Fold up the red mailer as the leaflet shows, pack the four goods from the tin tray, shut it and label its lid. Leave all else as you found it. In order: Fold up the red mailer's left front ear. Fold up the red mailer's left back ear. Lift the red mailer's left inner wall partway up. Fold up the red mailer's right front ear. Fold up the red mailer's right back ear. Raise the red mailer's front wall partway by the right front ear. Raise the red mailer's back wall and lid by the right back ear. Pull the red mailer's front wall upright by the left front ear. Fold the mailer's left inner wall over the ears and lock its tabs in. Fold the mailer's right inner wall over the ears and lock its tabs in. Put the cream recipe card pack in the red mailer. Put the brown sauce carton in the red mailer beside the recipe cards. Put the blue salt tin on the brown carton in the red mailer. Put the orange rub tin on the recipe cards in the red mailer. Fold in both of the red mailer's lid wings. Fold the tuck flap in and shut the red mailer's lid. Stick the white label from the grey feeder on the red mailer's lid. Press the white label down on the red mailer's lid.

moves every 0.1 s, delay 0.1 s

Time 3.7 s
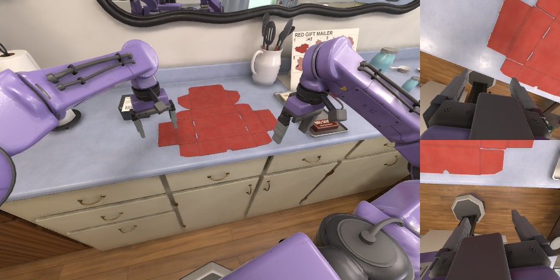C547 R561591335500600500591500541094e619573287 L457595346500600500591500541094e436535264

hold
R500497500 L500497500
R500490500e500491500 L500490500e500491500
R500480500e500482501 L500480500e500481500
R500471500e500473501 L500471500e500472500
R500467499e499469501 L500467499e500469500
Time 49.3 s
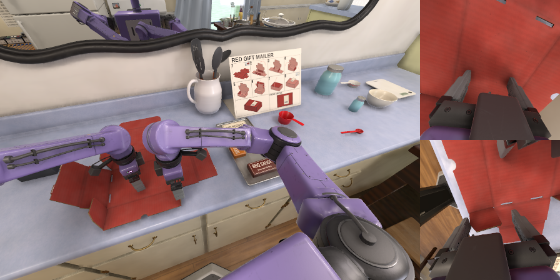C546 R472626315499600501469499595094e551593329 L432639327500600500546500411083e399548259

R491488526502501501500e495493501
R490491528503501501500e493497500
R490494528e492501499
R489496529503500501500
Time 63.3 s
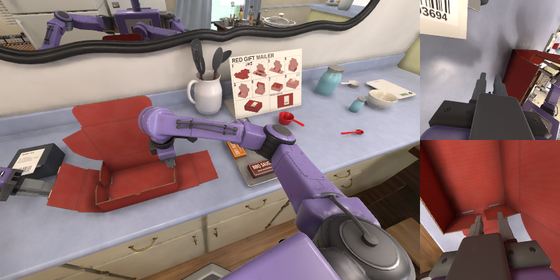C546 R463623337494598519470480593034e547591328 L370627309564574520571433522020e374561229

R500510498498500500500
hold
hold
L500500500
L500500499
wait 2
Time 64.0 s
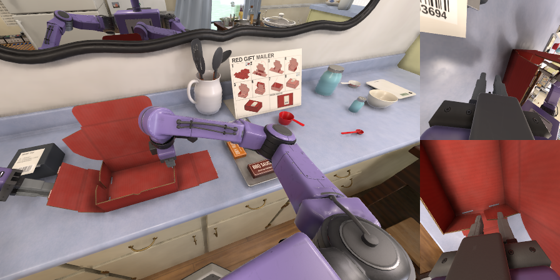C546 R463623337494598519470480593034e547590328 L370627309564574520571433522020e373561228

hold
hold
L513506504500500498505
L527511508501500496525
L537511511502500493500
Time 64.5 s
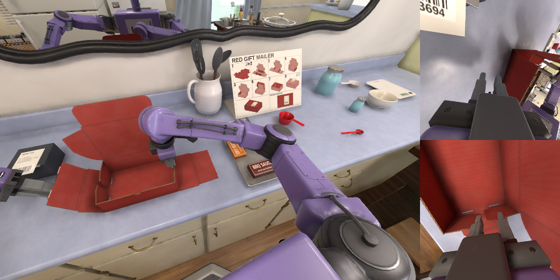C546 R463623337494598519470480593034e547591328 L371628309564574520570432522037e373561228

L540505512502500492517
L539497512503500489500
L539491512504500488508e497507498
L539489513504500487500e498507498
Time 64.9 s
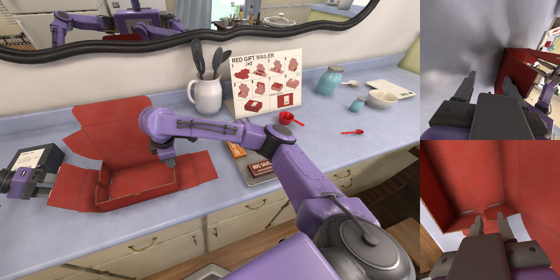C546 R463623337494598519470480593034e547591328 L384629313571567522564426521071e373561228

L540489513504500489500
L540491514
L540492513501500496500
L536490512500500499500
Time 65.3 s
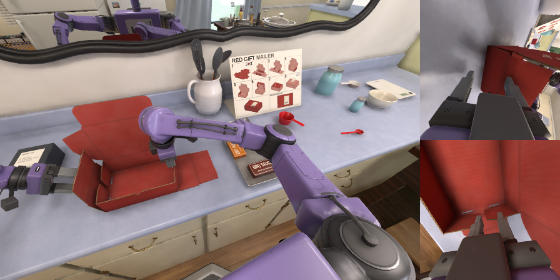C546 R463623337494598519470480593034e547591329 L395626316577559524556419518070e373563228

L530488510500500501500
L525488509499500503500
L522491508499500505500
L522495508498501506500
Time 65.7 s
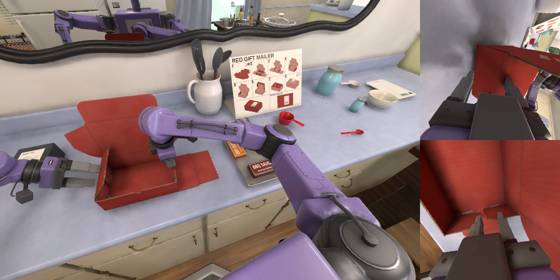C546 R463623337494598519470480593034e548591329 L404622319577558525556419518070e374559229

L520498508498500507494
L516502507498497512500
L511505505500494517495
L506507503501492522500
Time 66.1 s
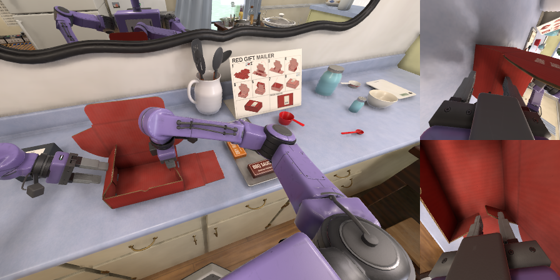C546 R463624336494598518470481593036e548591329 L410621321573564524561423519063e376555231

L503507502503491524497
L502509501503491525500
L501511501504492526495
L500512501504493526500
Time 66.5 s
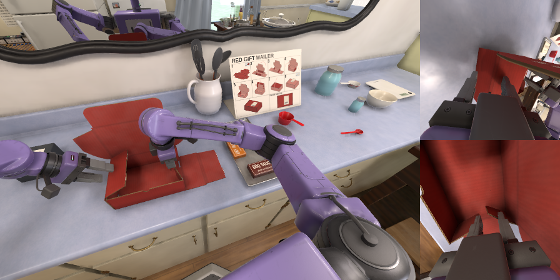C546 R463624336494598518470481593036e547591329 L412622322551580533577441525051e379545229

L498512501504494527494
L496512502505494527500
L495513502505495527491
L494513503505496527500
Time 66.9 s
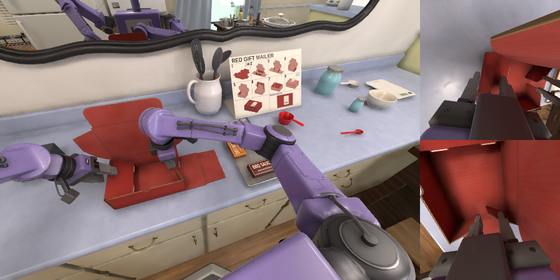C546 R463624336494598518470481593036e547591329 L412625322525588540588462528038e389532230

L492513502505497526493
L490514503506497525500
L490514503507498523500
L488519503508498521497
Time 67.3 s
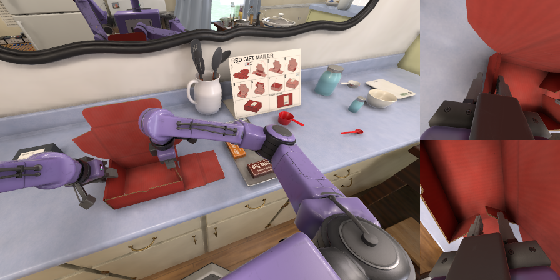C546 R462624336494598518470481593035e547591329 L411627323500588548594484530033e409520238

L488522503507499518500
L489523504505499513500
R498509503 L490521504
hold
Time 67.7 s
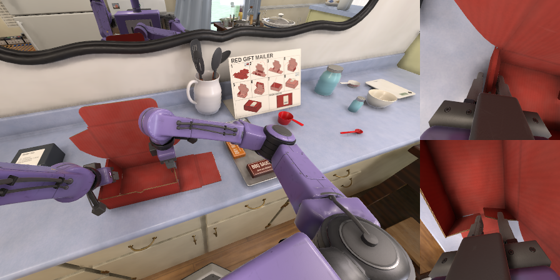C546 R462624336494598518470481593035e546591329 L409632324485582555595498530032e431518248

Le500506509
L492509502e493503504
Le490502502
hold
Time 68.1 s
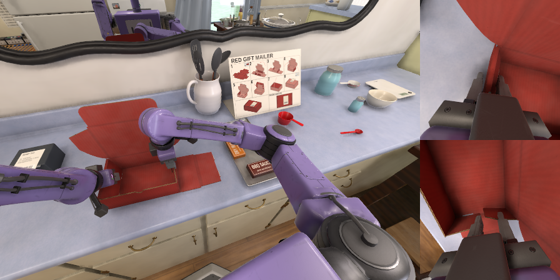C546 R462624336494598518470481593035e546591329 L409634325484581556595498530032e433520250

Le491503502
hold
Le488503501
Le488503501
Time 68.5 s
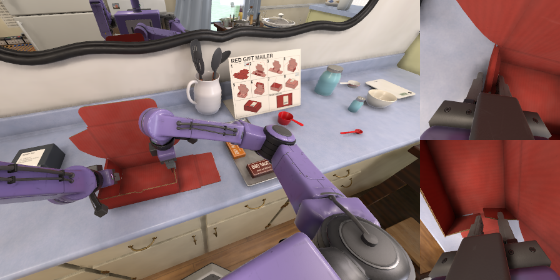C546 R462624336494598518470481593035e546591329 L409634325484582556595498530032e429520249

Le486504500
Le485504499
Le483505499
L493507502499499502468e480505498
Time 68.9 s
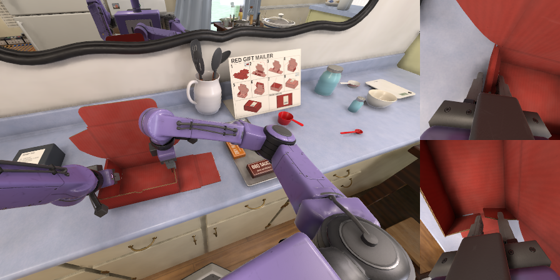C546 R462624336494598518470481593035e546591329 L409634324484582556595498530032e424520248

L491507501498499503500e488504501
L490507500497499505500e501503504
L488507499496499509500e522500510
L487506499494499512500e539499515
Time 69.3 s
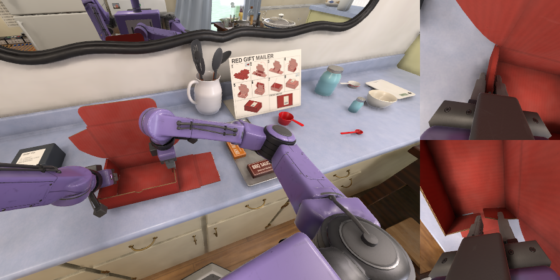C546 R463624336494598518470481593035e547591329 L409634325484581556596498529021e418521246

L486506499494498514500e548498517
L487505499494498513500e551499518
L489504500495497510500e542500514
L490504500e531501511
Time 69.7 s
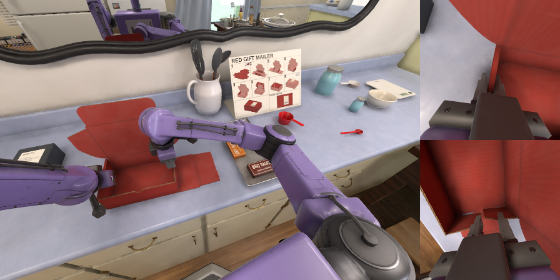C546 R462624336494598518470481593035e546591329 L406634324477581554596509528016e424520248

L491508500497497505510e521503511
L492512499
L494516499
L497515500
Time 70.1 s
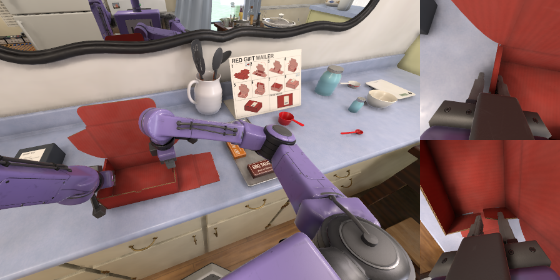C546 R463624336494598518470481593035e547591329 L406635324474581553595512529027e428520249

L497515500498499502491
L497515500
hold
hold
